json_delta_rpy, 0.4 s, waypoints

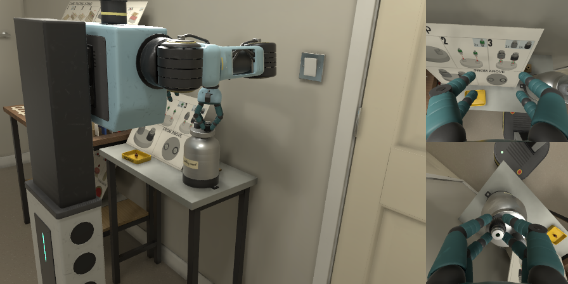R 445 74 229, -1 1 -100, -67 74 2, 15, tips 18 -16 131, 19 16 131, -19 16 131, -19 -16 131. L 444 324 296, 52 2 -85, 4 -100 0, 70, tips 19 43 131, 19 -43 131, -19 -43 131, -19 43 131. Base. Camera -413 -844 588, 66 68 -32, 73 -68 4

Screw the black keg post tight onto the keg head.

{"right": {"position": {"x": -0.1, "y": 0.0, "z": -4.3}, "rotation": {"roll": 0.4, "pitch": -1.1, "yaw": 61.7}, "grip": 0.08, "thumb": {"thumb_x": 0.0, "thumb_y": 5.0, "thumb_z": 0.0}, "index": {"index_x": 0.0, "index_y": -5.0, "index_z": 0.0}, "middle": {"middle_x": 0.0, "middle_y": -5.0, "middle_z": 0.0}, "ring": {"ring_x": 0.0, "ring_y": 5.0, "ring_z": 0.0}}, "left": {"position": {"x": -0.1, "y": 0.1, "z": 0.0}, "thumb": {"thumb_x": 0.0, "thumb_y": 0.3, "thumb_z": -0.2}, "index": {"index_x": 0.0, "index_y": 0.1, "index_z": -0.1}, "middle": {"middle_x": 0.0, "middle_y": -0.4, "middle_z": 0.0}, "ring": {"ring_x": 0.0, "ring_y": 0.4, "ring_z": 0.0}}, "base": {"forward": 0.0, "left": 0.7, "turn_left": 0.0}}
